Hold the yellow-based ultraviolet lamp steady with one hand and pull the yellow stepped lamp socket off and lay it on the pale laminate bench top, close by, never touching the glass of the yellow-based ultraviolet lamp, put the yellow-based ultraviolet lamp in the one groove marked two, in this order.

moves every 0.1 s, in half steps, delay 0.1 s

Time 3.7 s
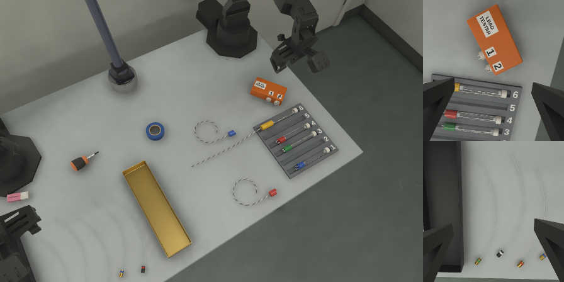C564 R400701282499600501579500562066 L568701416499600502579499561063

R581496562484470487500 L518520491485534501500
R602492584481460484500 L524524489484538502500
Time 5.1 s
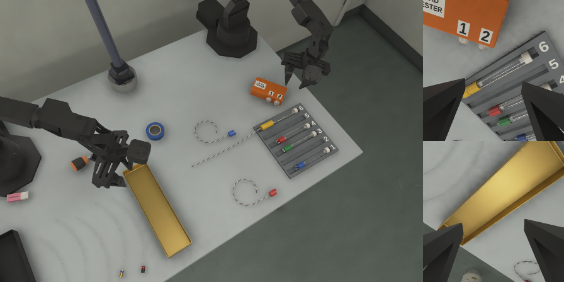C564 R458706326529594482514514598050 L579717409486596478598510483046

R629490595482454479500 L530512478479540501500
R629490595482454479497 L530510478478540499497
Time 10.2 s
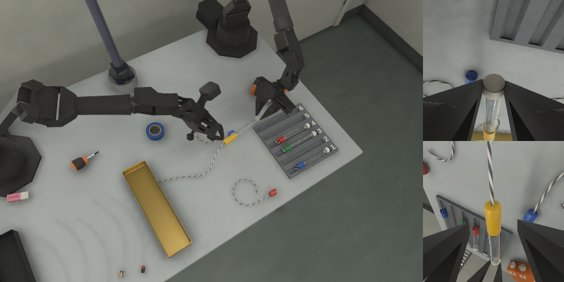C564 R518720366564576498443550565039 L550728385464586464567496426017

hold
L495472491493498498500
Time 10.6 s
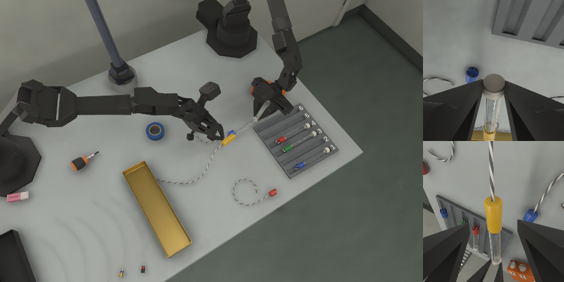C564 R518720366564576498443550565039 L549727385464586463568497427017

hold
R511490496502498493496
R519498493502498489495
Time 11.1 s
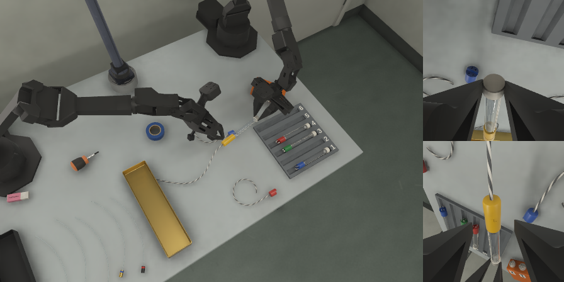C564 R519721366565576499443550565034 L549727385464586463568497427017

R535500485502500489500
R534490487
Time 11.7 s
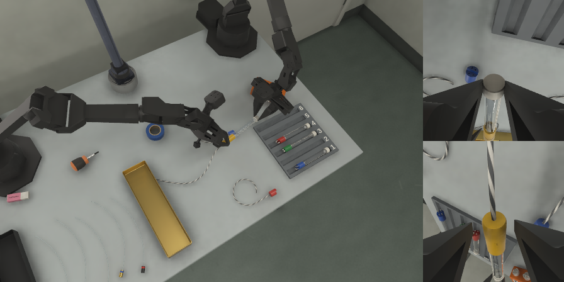C564 R524728365567574500444551565034 L549727385464586463568497427017

hold
hold
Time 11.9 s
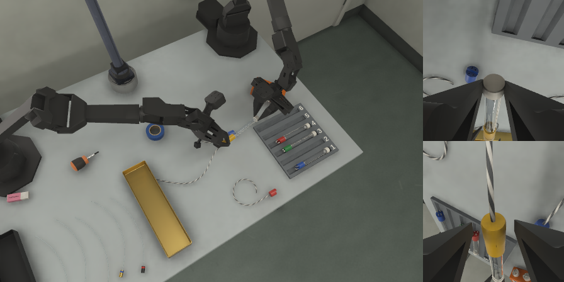C564 R524728365567574500444551565034 L549727385464586463568497427017

R511466496501500491466
hold
hold
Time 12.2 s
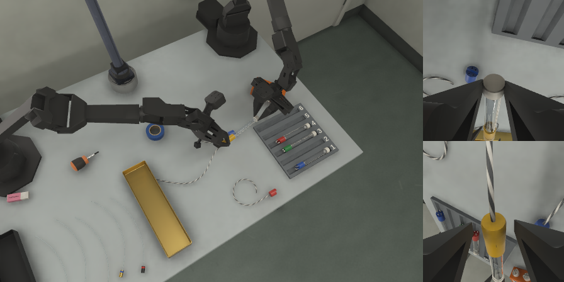C564 R524728365567574500444551565029 L549727385464586463568497427017

hold
hold
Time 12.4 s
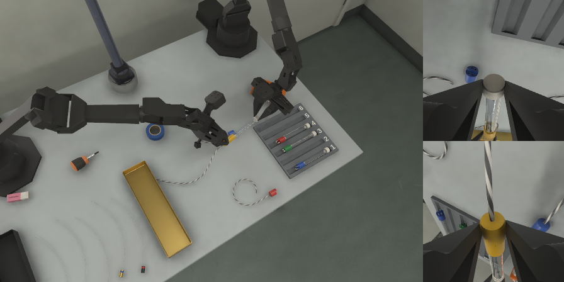C564 R524728365568574500444551565018 L549727385465586463568497427017

hold
R506468481500502494500 L506478498495500498500
R501470457498504494500 L520486503497498497500
R496474437499508496500 L531490508497496497500
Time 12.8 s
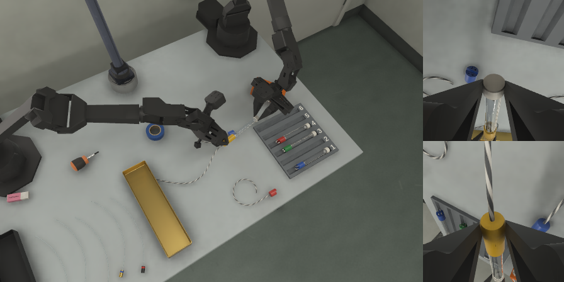C564 R524728365568574500444551565018 L549727385465586463568497427017

R494476421497510499500 L540490511499494496500
R493472407496514500500 L549492512499492496500
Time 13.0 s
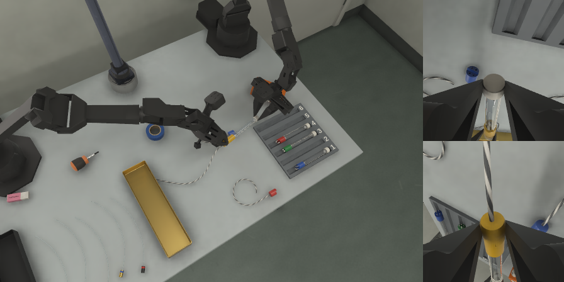C564 R524729365568574501444551565018 L549727385464586463568497426017

R495474395496516501500 L558494513500490496500
R495478384494518502500 L565498514500488494500
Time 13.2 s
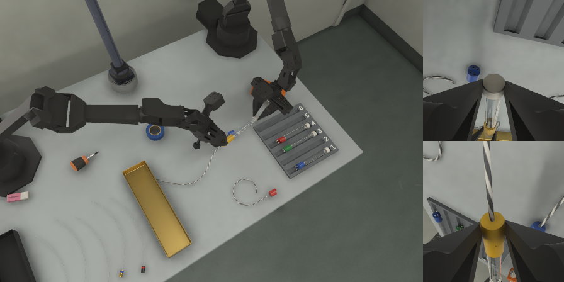C564 R523729365567574501443551565018 L548727385464586463567497426017

R494480374 L572500516
R493482368494520502500 L577500516502486493500
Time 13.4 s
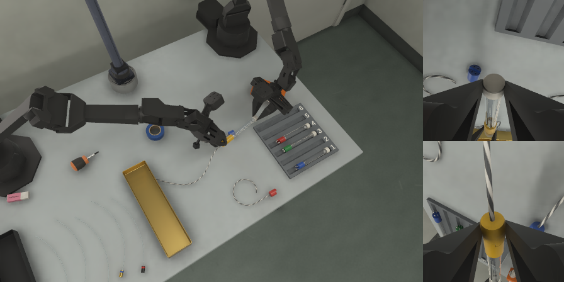C564 R523730365567574501443551565018 L548727385463586464567497426017

hold
hold
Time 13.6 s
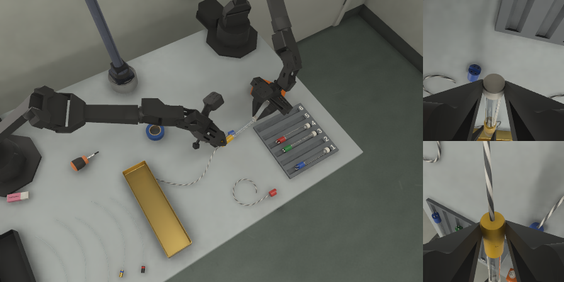C564 R523730365567574501443550565018 L548728385463585464567498426017

R496478369494520502500
R498476368
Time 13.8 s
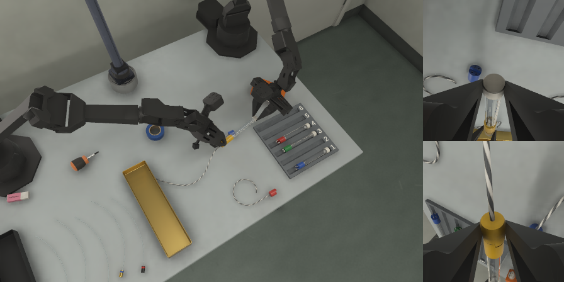C564 R523730365567575501443550565018 L548728385463586464567498426017

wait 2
R494478359494522502500 L582498519
R493482349495522504500 L585500522501484491500
R492484341493524505500 L589502522
R489486333493526505500 L595502525503482490500
R489488333
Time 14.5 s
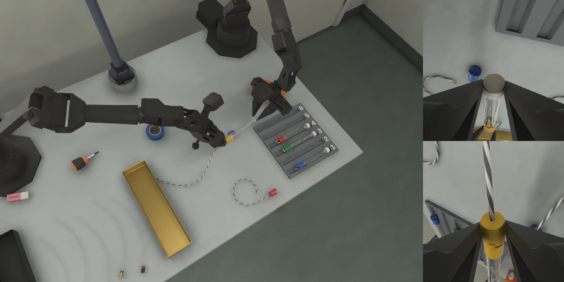C564 R522730365566575501443550565018 L548728385463586464567498426017

R491486333
hold
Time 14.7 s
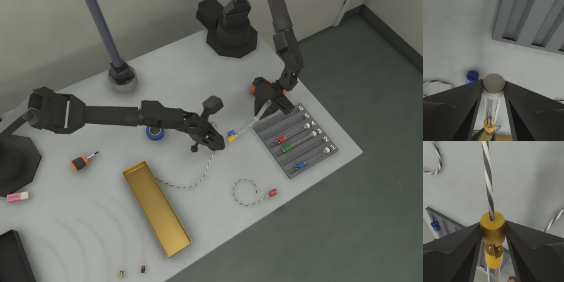C564 R521733358564577497443550566018 L554729387466587464570497428017

L518494504
hold
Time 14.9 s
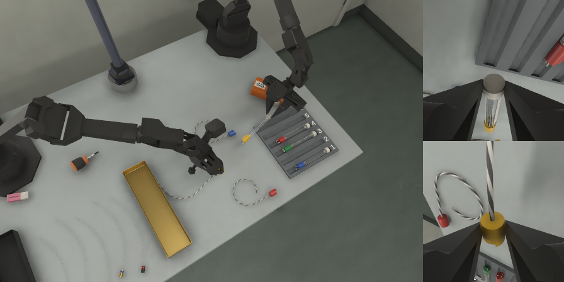C564 R520734341562578490449550570018 L560729389469588463573497432017

hold
hold
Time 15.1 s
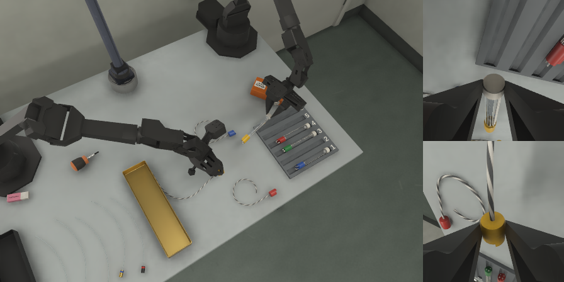C564 R520734343562578491448550570018 L560729389469588463573497432017

hold
hold
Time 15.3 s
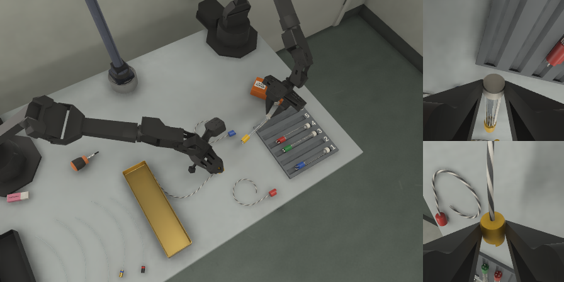C564 R520734344562578491448550569018 L560729389469588463573497432017

R509472529507496497500 L525488486496504501500
R511482553516492503500 L554482473494510502500
R519488578524488506500 L591470458493512503500
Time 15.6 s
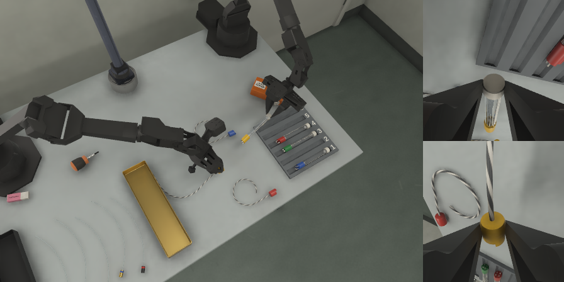C564 R520734344562578492448549570018 L560729389469588464572497431017

R520494595528488507500 L616462450492514501500
R521492601531488508500 L627464451490514502500
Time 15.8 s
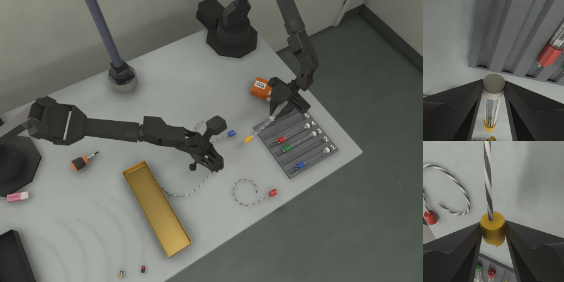C564 R521735348559581497444543571018 L565729387466587465569498428017

R519492597533488507500 L630470454490516502500
R518496577527490505500 L633474455491518503500
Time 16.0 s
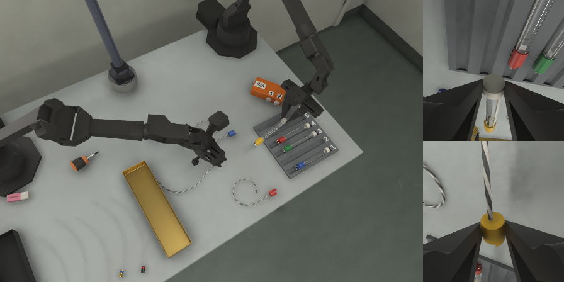C564 R522737356556583505441535573018 L575727383464586465566497425017

R516502554520494501500 L633478455491518503500
R513508529 L624484456491516503500
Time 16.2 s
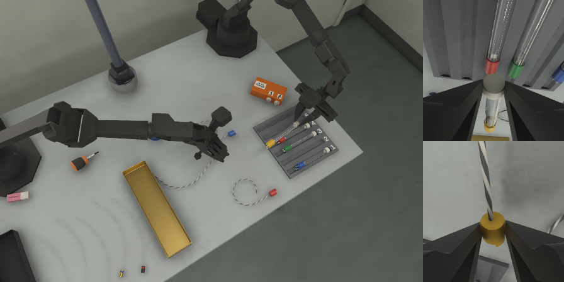C564 R522739363552584514438527573018 L585727380461585466563497422017

R509510514505498496500 L612492458492516501500
R507502508 L588498467492512501500
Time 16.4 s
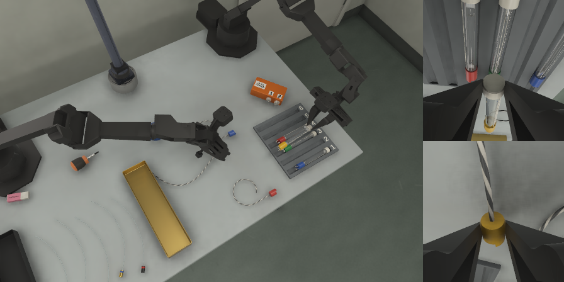C564 R523742365551584517437523574018 L595727377458584467559497419017

R507496506 L561500475492510501500
R506490504500500496500 L539496483
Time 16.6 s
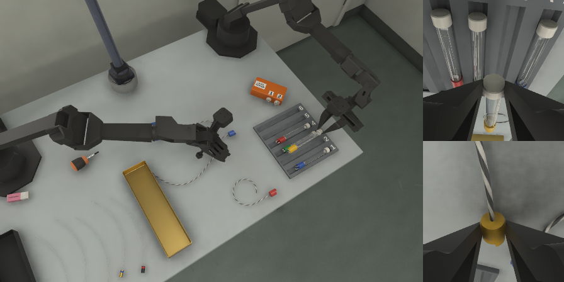C564 R523744365551584518437523574018 L602728374456584468556497417017

L525488486493504498500
L515482490
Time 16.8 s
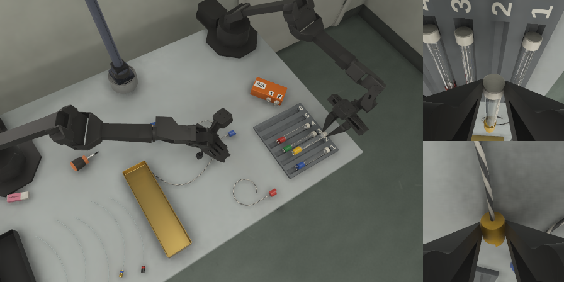C564 R523745366551584518437523574018 L606730373454583468554498416017

L512478491493502498500
hold
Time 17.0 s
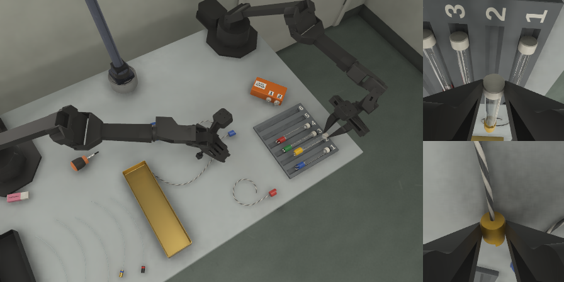C564 R523745366551584518437523574018 L607731373454583468554497416017

hold
R506486504500500496511
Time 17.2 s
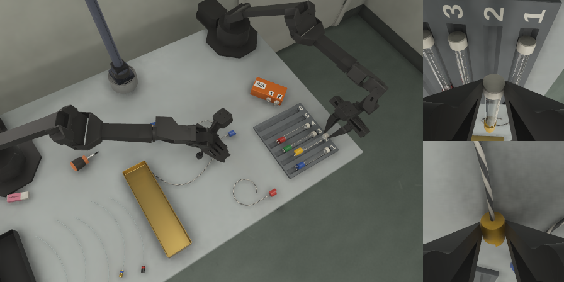C564 R523745366551584518437523574018 L607731372454583468553497415017

hold
hold
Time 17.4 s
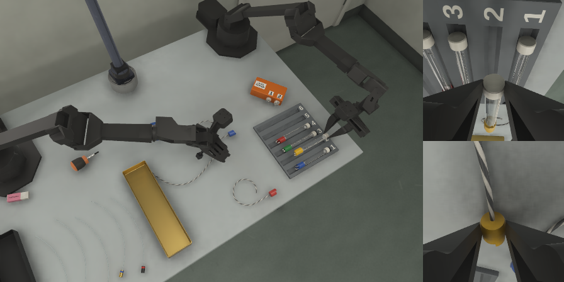C564 R523745366551584518437523574022 L607731372453583468553497415017

hold
R501478508501498497507 L507480497
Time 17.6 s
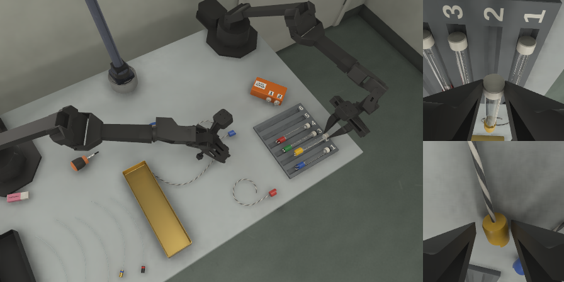C564 R524745365552584518437523574029 L607731372453583468553497415017

R497448503500500496500 L506500498496500495500
R488414502500498496505 L503522501499500496500
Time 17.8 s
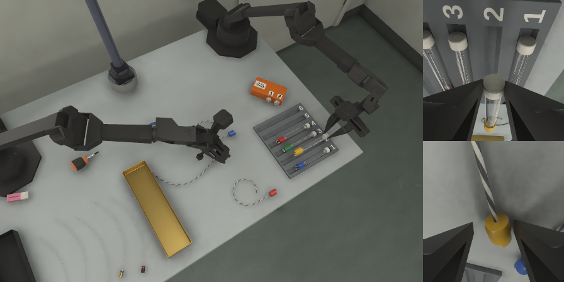C564 R524745364553583518438524574035 L607731372453583468553497415017

R478384491 L500536504
R474358482500500489500 L495538504
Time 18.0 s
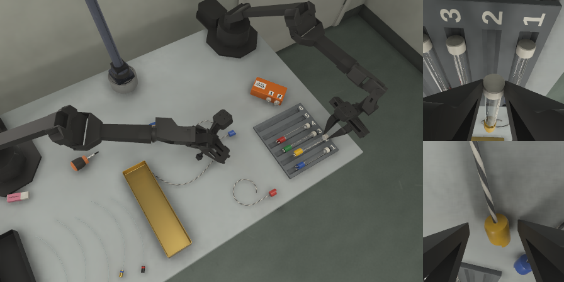C564 R523745364551584518437522574040 L607733372454583468553497415017

R462344467 L496532500
R450352457 L499524496
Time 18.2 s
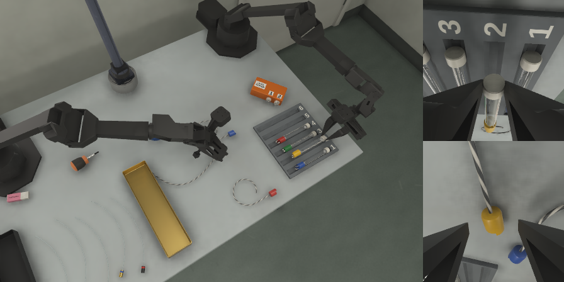C564 R520739364550585518436522574040 L607737373454583469553498415017

R452372458 L498514494
R463396469 L497506493
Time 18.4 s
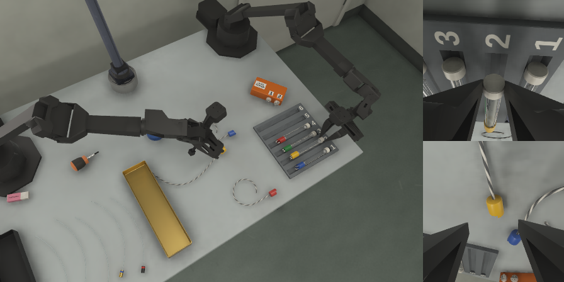C564 R516731362551584518436523574040 L607741373454583469553498415017

R477418483 L497498493
R486432492
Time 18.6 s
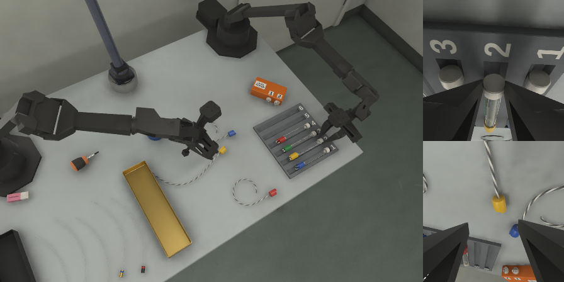C564 R512725359551584518437523574040 L607743373454583469553498416017

hold
hold
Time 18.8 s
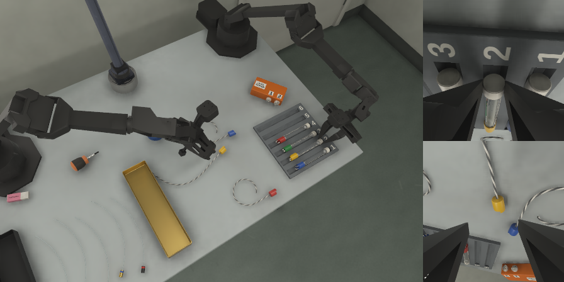C564 R510724358551584518437523574040 L607743373454583469554498416017

hold
hold
